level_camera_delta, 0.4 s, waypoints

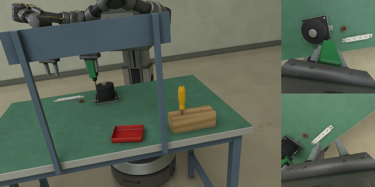R -555 403 1306, 0 100 0, -95 0 32, 48. L -319 402 1303, 0 100 0, -97 0 24, 42. Base. Camera 575, -4 41 91, 99 10 0

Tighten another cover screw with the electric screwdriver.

R500500499 L497485497500495500488 B500500500
